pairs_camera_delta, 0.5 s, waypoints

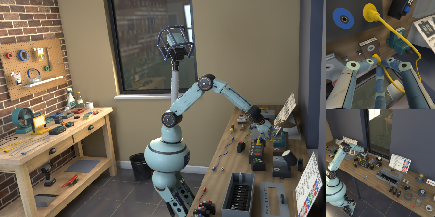R 714 180 2041, 61 62 49, 61 -76 21, 8, tips 0 -17 147, 9 4 144, -9 3 144. Base. Camera 908, -10 -96 -26

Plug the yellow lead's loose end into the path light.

position x=+33 y=+38 z=+14 rotation rx=+1.4 ry=+0.2 rz=-1.0 grip=-8 thumb thumb_x=+0 thumb_y=+0 thumb_z=+0 index index_x=-11 index_y=-1 index_z=-5 middle middle_x=+11 middle_y=-1 middle_z=-5
